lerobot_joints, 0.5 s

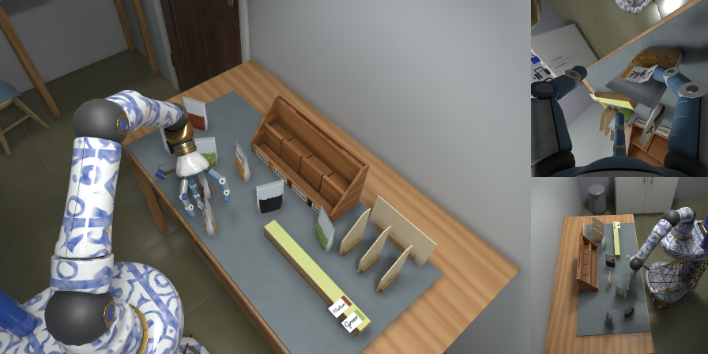R joints -44 53 -9 85 -17 78 23, 434 173 142, -18 -64 -75, 88 23 -41, 102, tips 0 -59 147, 50 30 147, -51 30 147. Torso joints 565. Base. Camera 134 -408 1078, 41 45 -79, 74 -67 0
{"j1.pos": -44.4, "j2.pos": 52.7, "j3.pos": -8.8, "j4.pos": 84.7, "j5.pos": -17.2, "j6.pos": 78.0, "j7.pos": 23.3, "grip.pos": 72, "thumb_x.pos": 0.0, "thumb_y.pos": -58.9, "thumb_z.pos": 147.0, "index_x.pos": 50.0, "index_y.pos": 30.0, "index_z.pos": 146.6, "middle_x.pos": -51.4, "middle_y.pos": 29.9, "middle_z.pos": 147.0, "t1.pos": 565.3, "forward.pos": 0.0, "left.pos": 0.0, "turn_left.pos": 0.0}

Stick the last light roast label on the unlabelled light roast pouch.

{"j1.pos": -47.5, "j2.pos": 46.4, "j3.pos": -8.2, "j4.pos": 96.3, "j5.pos": -28.4, "j6.pos": 62.9, "j7.pos": 16.4, "grip.pos": 72, "thumb_x.pos": 0.0, "thumb_y.pos": -58.7, "thumb_z.pos": 147.0, "index_x.pos": 51.0, "index_y.pos": 30.0, "index_z.pos": 146.6, "middle_x.pos": -51.0, "middle_y.pos": 29.8, "middle_z.pos": 147.0, "t1.pos": 565.2, "forward.pos": 0.0, "left.pos": 0.0, "turn_left.pos": 0.0}
